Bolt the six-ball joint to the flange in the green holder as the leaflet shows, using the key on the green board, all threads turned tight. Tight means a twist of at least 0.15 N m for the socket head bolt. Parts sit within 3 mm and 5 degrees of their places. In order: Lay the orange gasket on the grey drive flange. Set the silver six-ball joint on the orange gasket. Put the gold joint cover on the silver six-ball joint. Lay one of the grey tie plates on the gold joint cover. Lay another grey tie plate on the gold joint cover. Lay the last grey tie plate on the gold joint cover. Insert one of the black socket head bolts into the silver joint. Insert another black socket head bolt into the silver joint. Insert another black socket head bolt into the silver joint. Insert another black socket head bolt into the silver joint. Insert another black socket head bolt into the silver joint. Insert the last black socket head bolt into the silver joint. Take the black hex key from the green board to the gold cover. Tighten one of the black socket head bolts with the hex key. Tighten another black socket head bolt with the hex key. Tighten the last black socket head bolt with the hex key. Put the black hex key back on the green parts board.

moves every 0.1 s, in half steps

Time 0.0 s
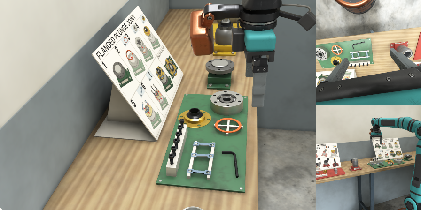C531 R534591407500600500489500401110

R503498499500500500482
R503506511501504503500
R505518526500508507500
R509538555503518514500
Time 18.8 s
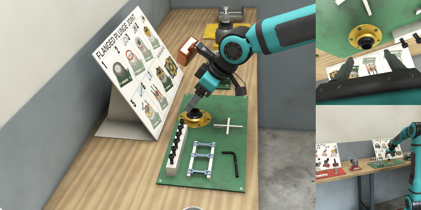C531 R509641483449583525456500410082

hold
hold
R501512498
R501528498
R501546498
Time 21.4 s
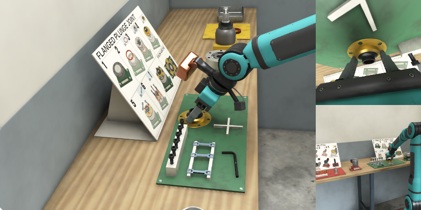C531 R509653483449583524456500410061

R501490498
R502478501
R506454509500504500500
R514432520500508500500
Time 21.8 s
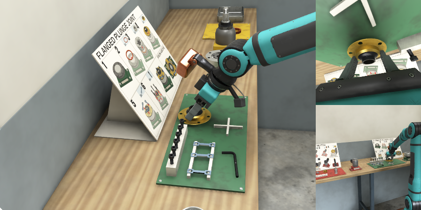C531 R509649484450583525455499411061

R524414545500514500500
R536408571502520501500
R547414596502522501500
R555424610500524500500
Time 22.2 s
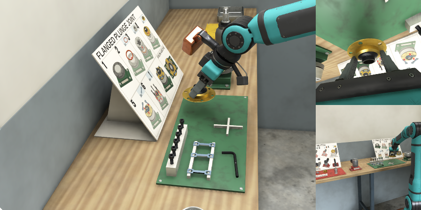C531 R514636495452583530446499416061

R559436620501524498500
R561446623501524498500
R562452626503524499500
R562454626502524501500
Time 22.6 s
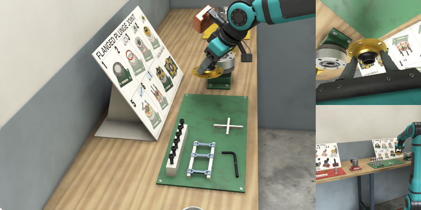C531 R524627515457583535436499423061

R563454627502526501500
R562456626500524500500
R560468621501524498500
R555480610501522498500
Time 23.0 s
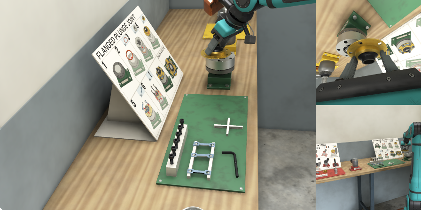C531 R533621535461583540427499432061

R542502581503516499500
R529518553502512501500
R515518525
hold
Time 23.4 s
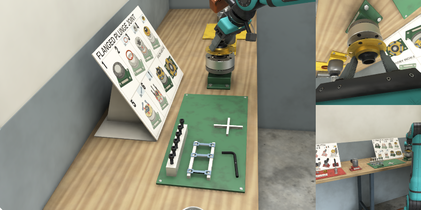C531 R537624544464583543422499437061

R503502502
hold
hold
R501510498
R501520498
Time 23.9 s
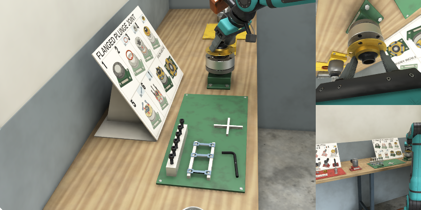C531 R537625544464583543422499437061

R501528498501500498500
R502524497
R502516497
R502506497500500500500
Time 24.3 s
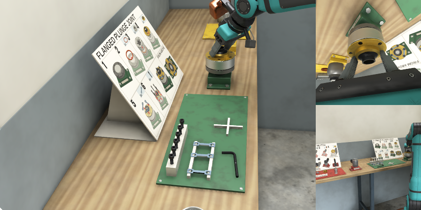C531 R537629544465583544422500437061

hold
hold
R503498499500500500513
hold
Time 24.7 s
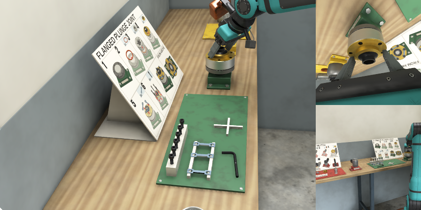C531 R537629544465583543422500437074

hold
R501496498
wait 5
R502496497
hold
hold
R501488498
R500478496500502500500
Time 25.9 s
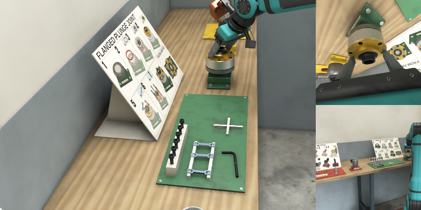C531 R537629544465583543422500437074

R497454482500508500500
R492438463500514500500
R483442427500522500500
R475462394500530500495
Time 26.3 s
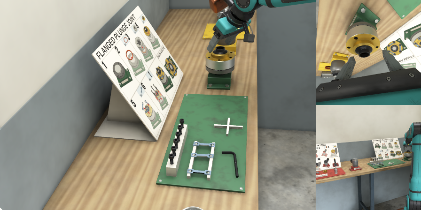C531 R536622540467583545418499442074

R470492372500534500500
R467512361500536500500
R467528358498536499500
R467534358498536499500
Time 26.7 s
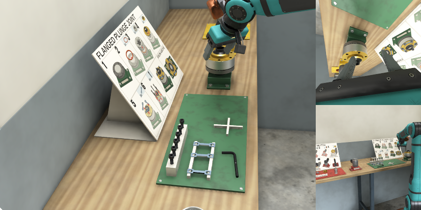C531 R532621522475583550410500457069

R467538358498538499500
R468540359498538499500
R468540356498538499500
R468542356498536499500
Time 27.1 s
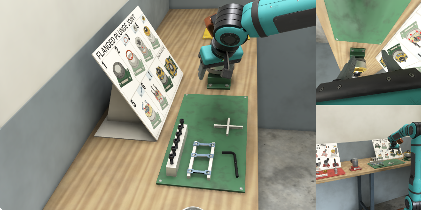C531 R526629497488583554402500478069

R468542356497536501500
R467542358497536501500
R468542356497538501500
R468542356498538499500
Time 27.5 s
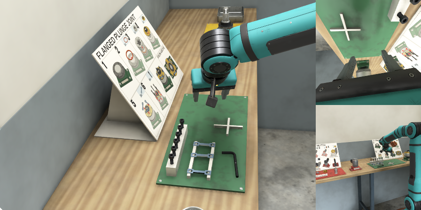C531 R520635474499584555400500498069

R469540362498536499500
R472538373498532499500
R476530397496526500500
R484522422496520500500
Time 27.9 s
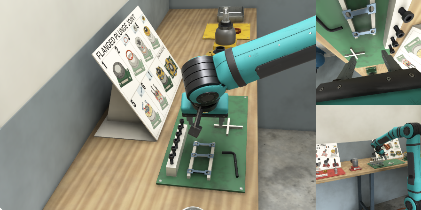C531 R516641454509583554401500517069

R491512453
hold
hold
R501500498500502500500
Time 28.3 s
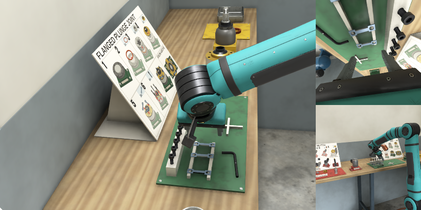C531 R514643448512584553402500522069

hold
hold
hold
R501518498
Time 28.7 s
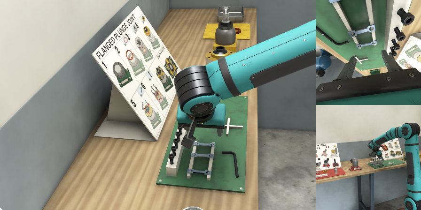C531 R514643448512584553403500522069

R499538497
R499546497
R500538500
R503522499
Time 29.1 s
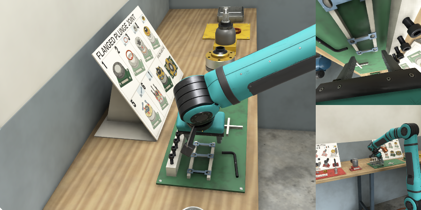C531 R514649448512584553403500522069

hold
hold
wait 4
R501498503
hold
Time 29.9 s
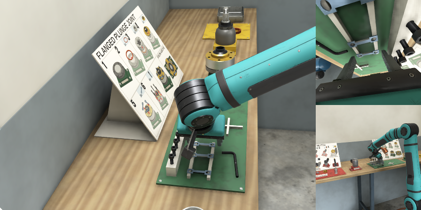C531 R514651448512584553403500522069

hold
hold
hold
R503498499500500500485
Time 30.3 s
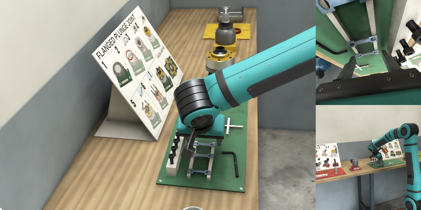C531 R514651448512584553403500522069

hold
hold
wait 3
R502492501
R502484504
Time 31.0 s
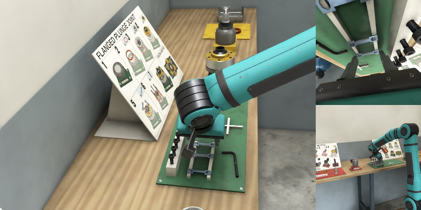C531 R514651448512584553403500522057

R505466522500496500500
R511450544500492500500
R518444579500488500500
R525446609500484500500
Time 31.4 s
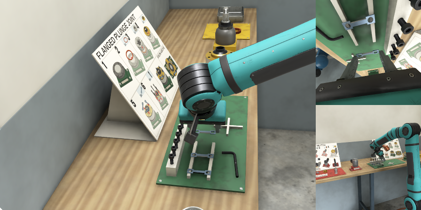C531 R515645453510584553402500519057

R529452630500482500500
R530454640502482501500
R531454642502482501500
R529454641502480501500
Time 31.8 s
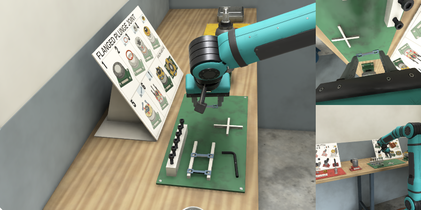C531 R520637477505585553400500508057

R529456641502480501500
R532456641502480501500
R532456641502480501500
R532454641502480501500
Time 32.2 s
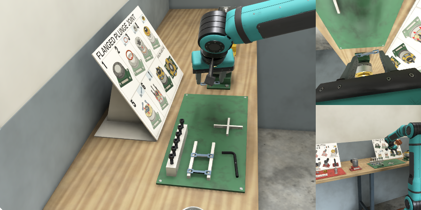C531 R524631497499585553400500499057

R532454641502480501500
R530454640502480501500
R530456640503482499500
R530456640503482499500
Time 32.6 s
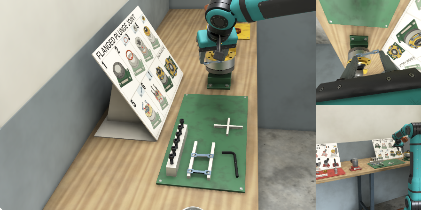C531 R529624522493585553401500486057

R532458641503482499500
R532462641502480501500
R530478633502482501500
R525498620502482501500
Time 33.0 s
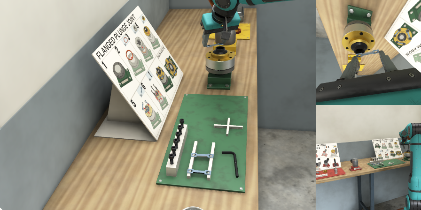C531 R533619544487585552403500476057

R520520587
R513530555502490501500
R507526523
R505514508
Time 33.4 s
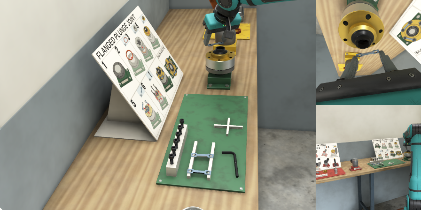C531 R535623554484584551404500471057

hold
hold
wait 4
R500496496
hold
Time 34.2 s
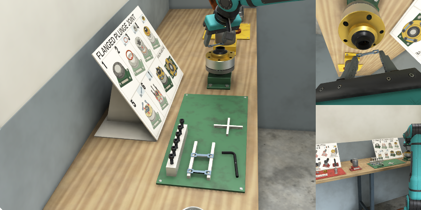C531 R535624554484584551404500471057

hold
hold
hold
R502510497
R502522497
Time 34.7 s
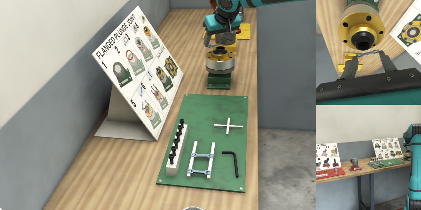C531 R535624553484584551404500471057

R502528497
R501526498
hold
hold
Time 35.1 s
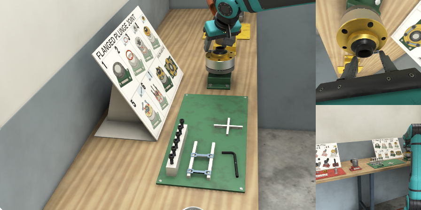C531 R535629553484584551404500471057

hold
R502498497
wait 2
R501496498500500500510
R501496498500500500509
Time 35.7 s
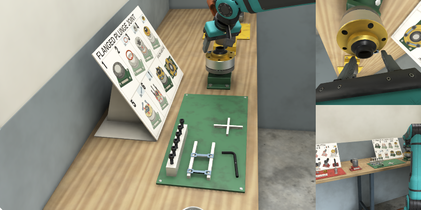C531 R535629553484584551404500471067

hold
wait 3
R503490499
R502478497
R499454483500504500500
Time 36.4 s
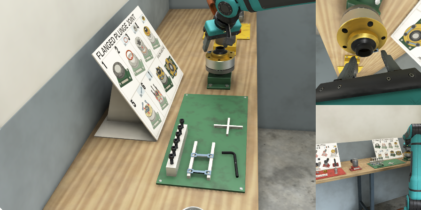C531 R535628553484584551404500471066

R494436464500506500500
R488440427500510500500
R482456398502514501503
R476482373502516501500
